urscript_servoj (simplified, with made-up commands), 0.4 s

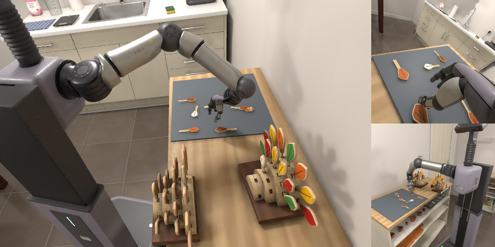R joints 108 40 -62 78 -108 97 42, 250 -489 73, -20 27 -94, 79 61 1, 24, tips 13 14 104, 12 64 105, 5 36 62, -9 34 55. Torso joints 825. Base. Camera -478 -629 712, 70 25 -67, 24 -97 -11
servoj([1.8905, 0.6905, -1.0774, 1.3569, -1.8883, 1.6859, 0.7266])
rq_move(180)
set_thumb([0.013, 0.014, 0.104])
set_index([0.012, 0.064, 0.105])
set_middle([0.005, 0.036, 0.062])
set_ring([-0.009, 0.034, 0.055])
set_torso([0.825])
set_base([0.000, 0.000, 0.0000])

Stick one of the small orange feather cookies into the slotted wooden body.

servoj([1.8923, 0.6914, -1.0798, 1.3596, -1.8893, 1.6871, 0.7223])
rq_move(179)
set_base([0.090, -0.002, 0.0056])
